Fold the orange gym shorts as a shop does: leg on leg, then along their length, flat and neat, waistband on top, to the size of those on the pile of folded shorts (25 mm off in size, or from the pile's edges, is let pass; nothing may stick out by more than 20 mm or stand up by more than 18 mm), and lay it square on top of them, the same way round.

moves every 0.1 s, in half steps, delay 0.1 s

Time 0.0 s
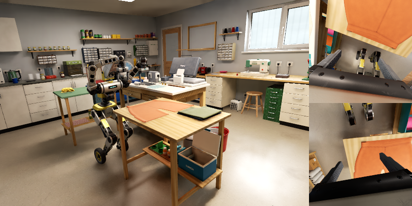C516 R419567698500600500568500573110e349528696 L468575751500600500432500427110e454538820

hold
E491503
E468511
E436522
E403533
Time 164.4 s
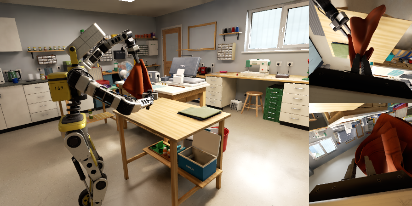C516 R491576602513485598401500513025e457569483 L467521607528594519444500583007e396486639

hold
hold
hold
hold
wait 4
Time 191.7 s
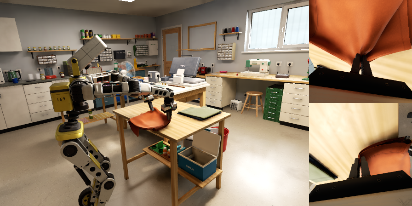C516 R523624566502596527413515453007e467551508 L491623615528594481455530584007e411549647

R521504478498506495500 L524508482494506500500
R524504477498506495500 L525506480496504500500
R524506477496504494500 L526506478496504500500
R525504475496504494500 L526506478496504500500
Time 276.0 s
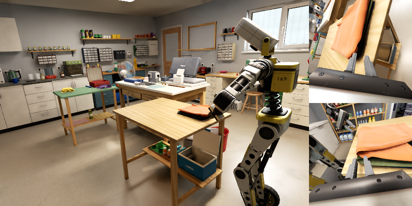C516 R644624631438536430423494564021e739572649 L600625574486557581545576454024e584564467

R500486500517484500500
R501486499517484500500
R501488499517482500500
R500488500518482499504
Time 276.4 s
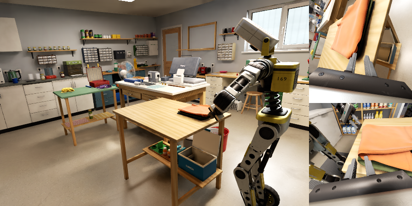C516 R644621631447545428416485552023e737569651 L600625574486557581545576454024e584564467

R499488499518484499500
R500490497517484500500
R501490499517482500500
R500490500517482500504
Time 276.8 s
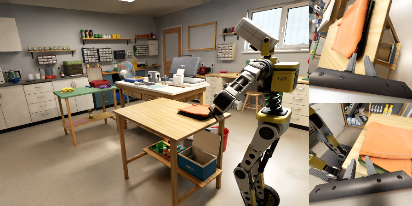C516 R644619631457555428410479538027e734567653 L600625574486557581545576454024e584564467

R499492499517484500500
R499494496518484499500
R499494496518484499500
R499494496517482500504
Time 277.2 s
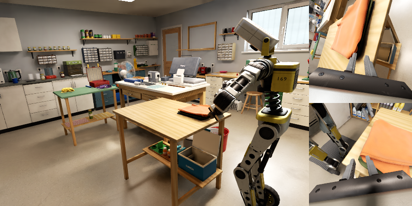C516 R644617630466565432406475524031e731565655 L600625574486557581545576454024e584564467

R497496494517482500500
R496496496518484499500
R496494496518484499500
R496494493517482500505
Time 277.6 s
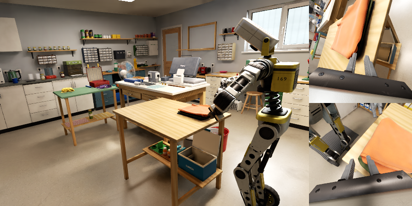C516 R643616629475574438404473508035e728563656 L600625574486557581545576454024e584564467

R495494491517482500500
R495494491518484499500
R495496491518484499500
R492496491517482500504
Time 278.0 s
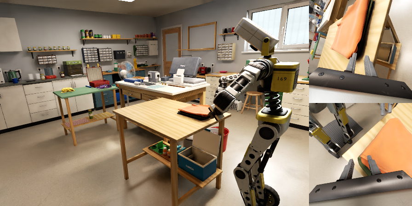C516 R642615627482582446404473491040e723562658 L600625574486557581545576454024e584564467

R495496491517482500500e476488507
R493496490517484500500
R492496491518484499500
R493496490518482499504
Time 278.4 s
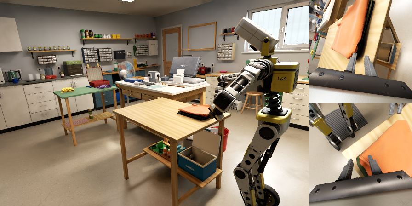C516 R640614625489589455406476475044e717560659 L600625574486557581545576454024e584564467

R493498490517482500500
R490498490517484500500
R490498490517484500500
R492498491517484500504
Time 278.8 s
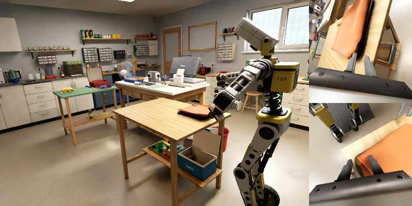C516 R638614623494594466411480460048e711559659 L600625574486557581545576454024e584564467

R492500491518484499500
R492500489518482499503
R489502488520482500500
R489506488520480500500
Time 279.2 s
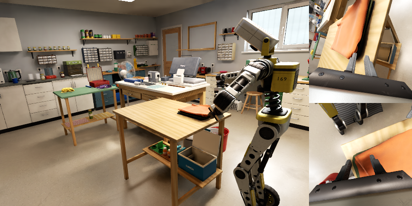C516 R636614621498598480417487446055e704558658 L600625574486557581545576454024e584564467

R486508486520480500500
R486512486521480499504
R488514487518482499500
R489516488514486500500
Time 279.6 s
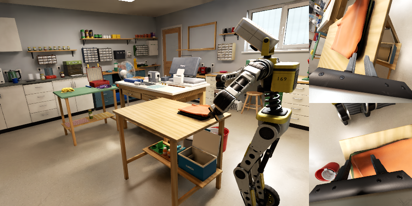C516 R633616618500600495426497433059e696558656 L600625574486557581545576454024e584564467

R490522493510492502500
R493526496506496500500
R496532496
R497536497
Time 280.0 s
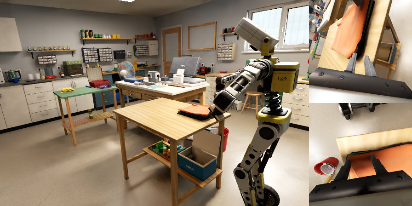C516 R632622617500600500429500429059e693560654 L600625574486557581545576454024e584564467

R500532500
R501524499
R500512500
hold
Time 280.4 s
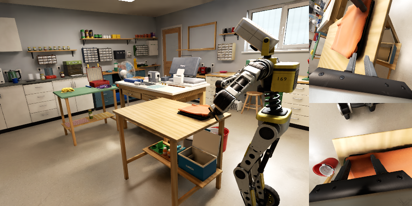C516 R632627616500600500429500430059e693562654 L600625574486557581545576454024e584564467

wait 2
R500504500
R500508500
R501508499
R501508499
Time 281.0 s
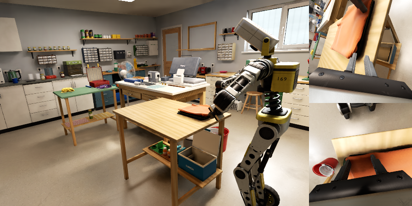C516 R632628616500600500429500430059e693563653 L600625574486557581545576454024e584564467

R501508499
R500510500
hold
R501510499
R501512499
hold
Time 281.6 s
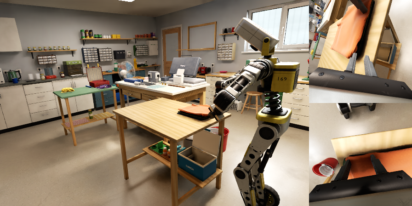C516 R631628616500600500429500430059e693563653 L600625573486557581545577454024e584564467

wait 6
R500498500
R501496499
R500490497
R499480496
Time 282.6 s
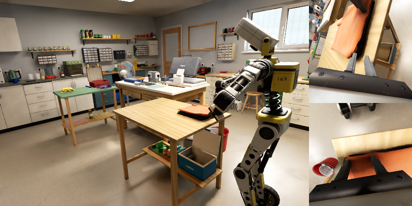C516 R632627616500600500429500430059e692562654 L600625574486557581545576454024e584564467

R497478497
R496480496500498500500
R492484491
R488486487
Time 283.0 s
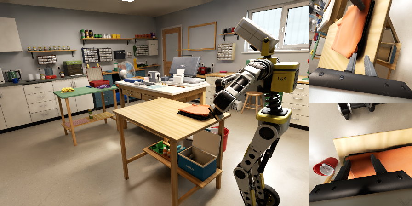C516 R631623615500600500430500429059e691560654 L600625574486557581545576454024e584564467

R483490483
R481492480
R483494483
R489496486
